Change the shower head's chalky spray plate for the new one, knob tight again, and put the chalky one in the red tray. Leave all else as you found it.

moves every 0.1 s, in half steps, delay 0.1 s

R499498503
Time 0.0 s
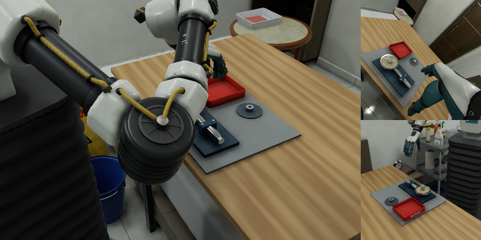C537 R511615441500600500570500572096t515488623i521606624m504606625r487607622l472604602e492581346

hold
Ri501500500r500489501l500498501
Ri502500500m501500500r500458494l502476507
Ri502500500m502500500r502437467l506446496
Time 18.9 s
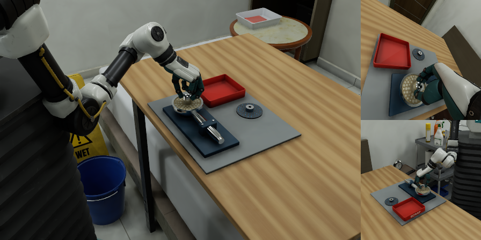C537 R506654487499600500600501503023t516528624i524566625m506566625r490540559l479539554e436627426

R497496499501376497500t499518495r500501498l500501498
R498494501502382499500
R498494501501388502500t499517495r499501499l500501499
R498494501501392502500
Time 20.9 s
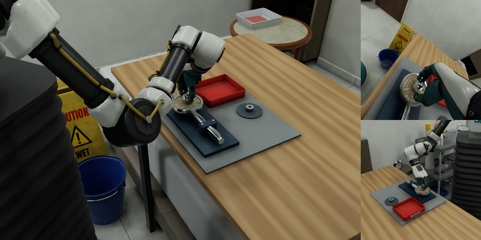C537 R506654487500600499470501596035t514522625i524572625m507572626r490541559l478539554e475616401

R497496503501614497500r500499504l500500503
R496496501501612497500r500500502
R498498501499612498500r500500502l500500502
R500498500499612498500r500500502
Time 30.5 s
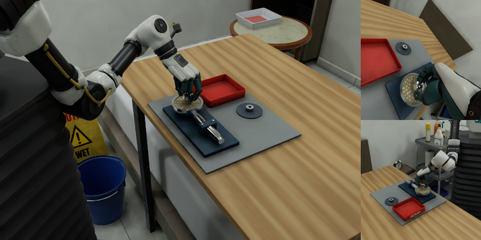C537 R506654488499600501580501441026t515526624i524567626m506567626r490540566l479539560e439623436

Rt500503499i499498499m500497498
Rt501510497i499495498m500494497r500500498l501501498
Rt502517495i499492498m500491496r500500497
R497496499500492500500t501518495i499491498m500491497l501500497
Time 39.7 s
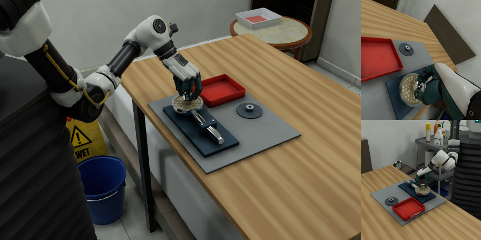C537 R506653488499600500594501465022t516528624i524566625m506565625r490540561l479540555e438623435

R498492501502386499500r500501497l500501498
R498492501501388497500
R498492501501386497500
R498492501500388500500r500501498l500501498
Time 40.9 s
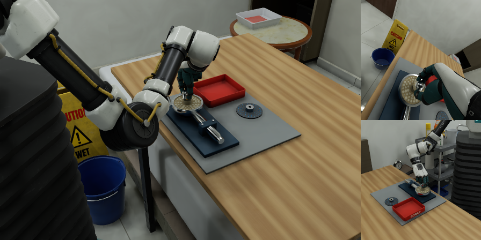C537 R506652487501600500463500593022t515528624i524566625m506565625r490543556l478542551e474616399

R497494499501456502500
R497496499500482500500
hold
R497496499
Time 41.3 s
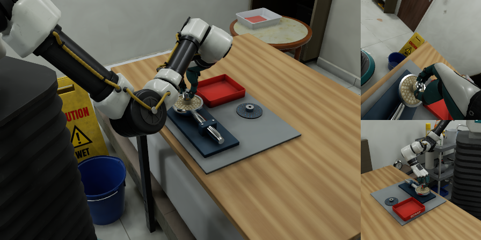C537 R506652488500600500439500580022t515528624i524566625m506565625r489543556l478542551e478613406

hold
R500490500
R502478499500504500500
R525470500500514500500
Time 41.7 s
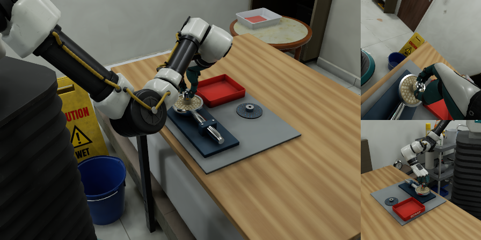C537 R507651488500600500440500580022t515528624i524566625m506565625r490543556l478542551e478613406

R563474501500526500500
R595486501500540500500
R609500501500552500500
R599526500500558500500
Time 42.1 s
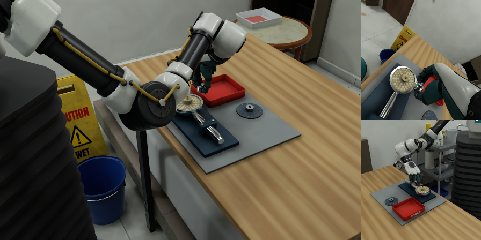C537 R518647488500600500454500589022t515528624i524566625m506565625r489543556l478542551e483609406

R580560502499560498500
R549584501499558498500
R523588501499554498500
R506576498499544498500
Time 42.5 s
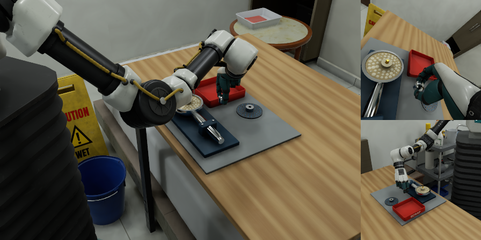C537 R535660488499600500497500600022t515528624i524566625m506565625r489543556l478542551e483609408

R497552499501530497500
R496530499501516497500
R496514499
R496506499499502498500
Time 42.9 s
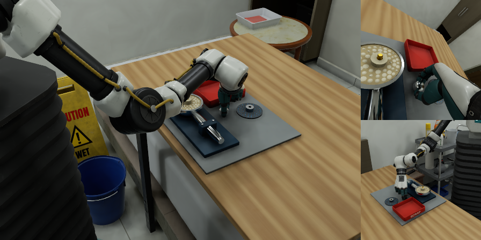C537 R536670488500600500515500599022t515528624i524566625m506565625r489543556l478542551e477614409

hold
hold
hold
R498496501500504500500t501509498i499496499m500495499
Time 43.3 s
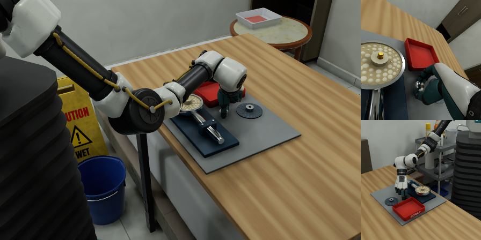C537 R536671488500600500516500599022t515528624i524566625m506565625r489543556l478542551e476614409

R498496501500510500500t500499500i500499500m500499500
R498492501500510500500t500498500i500502500m500502500
R497484499500508500500t500496500i500504500m500504500
R497464499500506500500t500491500i500511500m500511500r500499502l500499501
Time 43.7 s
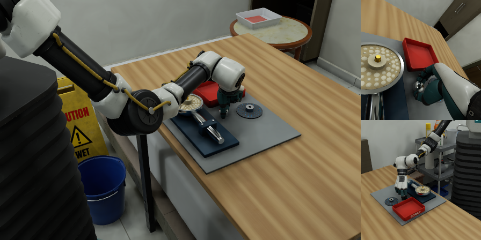C537 R536671488500600500521500598026t515526624i524567626m506566626r489543556l478542551e476615409

R493440498500508500500t500491500r501497503l501497503
R479406498500508500500t500494500i500505500r500499505l501498505
R456386499500510500500t500498500r500499503
R418408499500510500500r500501505l500500502
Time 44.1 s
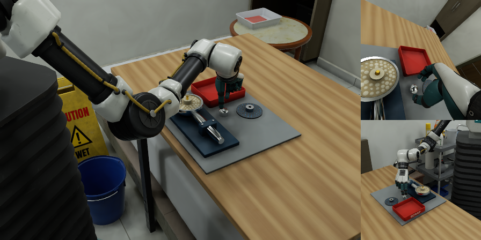C537 R534656488500600500527500596045t515517624i524577626m507577626r490541560l479539555e477614404

R384448497498512501500r500499505l500500502
R382480498498512501500
R403496499500512500500r500500502l501500502
R437504499501510502500r500500501l501500502
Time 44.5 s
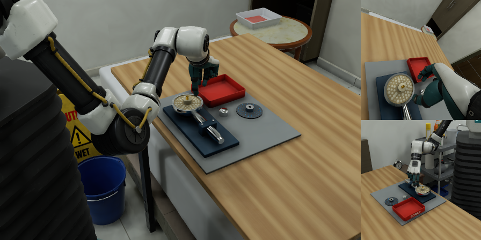C537 R515647487501600500534500594045t515517624i524576626m507577626r490540565l478539557e469619398

R462508499499508503500
R484506501498506501500l500500502
R492506501500504500500l500500501
R496502501500502500500
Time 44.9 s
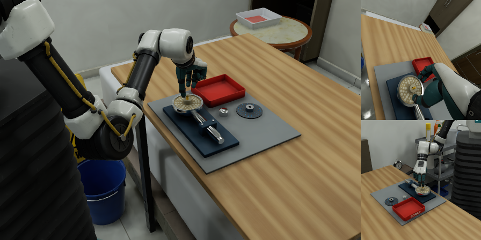C537 R506648487500600500540500592045t515517624i524576626m507577626r490540566l479539559e460624399

hold
hold
hold
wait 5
R499516503t500503500i500498500m500498500
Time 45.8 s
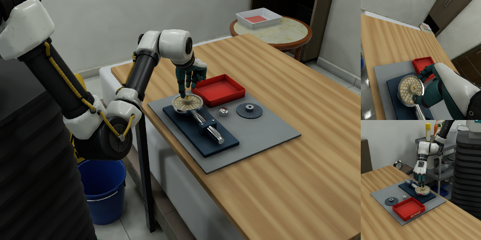C537 R506649487500600500541500591045t515517624i524576626m507577626r490540566l479539559e459624399

R499534503t501508499i499496499m500495499r500500499l500500499
R498540501t500505500i500494500m500494500r500500501l501500500
R498530501t500504500i500495500m500494500
R498520501t499503500i500496500m500495500r500500501l500500501
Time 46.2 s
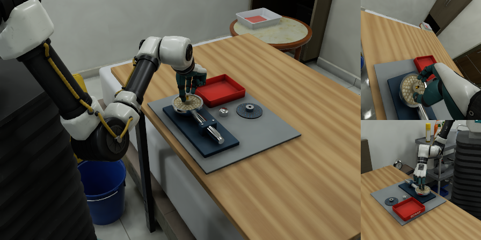C537 R506653488500600500541500591037t515522624i523573625m506574625r490540565l478539559e457625399

R498512501t500504500i500495500m500494500
Rt500504500i500495500m500494500
Rt500504500i500495500m500495500
Rt500504500i500495500m500494500
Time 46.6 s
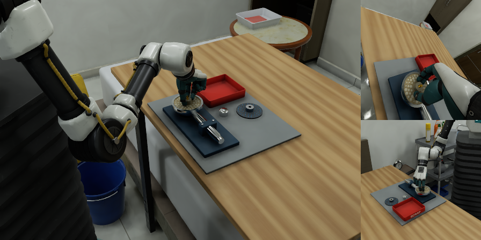C537 R506658488500600500541500591025t515526624i524566625m506565626r490540567l478539560e456626399

Rt500501500i500495500m500499500
Rt500499500i500495500
R498494501t500507498i499498499m500496498r500500499l501500499
R498488501t501515496i499496498m499492497r500500497l501500497
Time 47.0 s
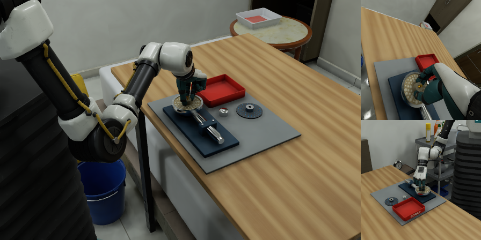C537 R506658488500600500541500591021t515526625i524562626m507563626r490540567l478539560e456626399

R498474501i499495498
R498456501i499494498r500500497l501500497
R512444517r500500497l501500497
R539440549r500500497
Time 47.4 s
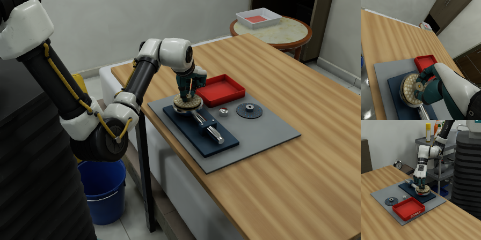C537 R506655488500600500541500591019t515529624i524562625m506562625r490540564l479539557e457625399

R566452582t501515496r500500497l500500498
R582474600t501514496r500500497l500500498
R583496602t501515496i499494498m500493497l500500498
R575516591t501517496i499492498m500492497r500501497l500501498
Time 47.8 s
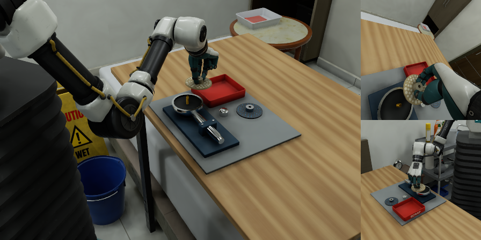C537 R516645498500600500541500591018t515529624i524562625m506562625r490540560l479539554e465620417

R563530579t501518494i499491497m500491496
R545544555
R528552535501502497500r499501499l500501499
R511548515
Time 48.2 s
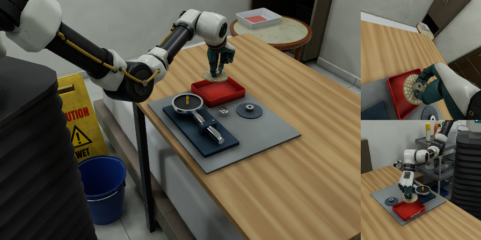C537 R531649517499600499540501591018t516529624i524562625m506562625r490541557l479540552e469610437

R502530506
R499516498t500515496i498493498m500492497r500501499l500501499
R497506499t500512497i499495498m500494497
Rr500502499
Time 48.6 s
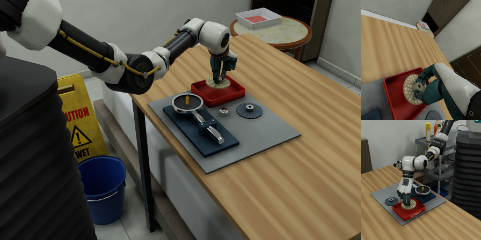C537 R534658520500600500541500591017t516529624i524562625m506562625r490541557l478541551e469608441

Rm500494498
hold
hold
hold
